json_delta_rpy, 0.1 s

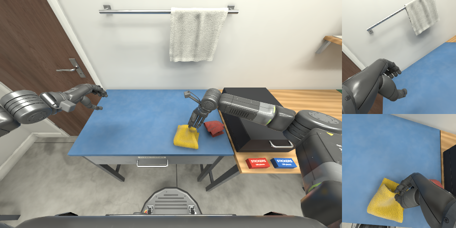R 450 -107 245, -38 37 -85, 84 -25 -49, 0, tips 15 43 122, 22 55 126, 4 54 124, -12 49 122, -28 51 109. L 458 312 424, 38 -24 -89, -89 15 -42, 46, tips 15 -16 125, 21 -77 126, 4 -78 126, -12 -78 122, -28 -80 110. Base. Head 0 48. Camera 76 1 773, 66 0 -75, 0 -100 0

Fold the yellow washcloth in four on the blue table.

{"right": {"position": {"x": 1.9, "y": 2.5, "z": -3.1}, "rotation": {"roll": 0.5, "pitch": 0.9, "yaw": -2.1}}}
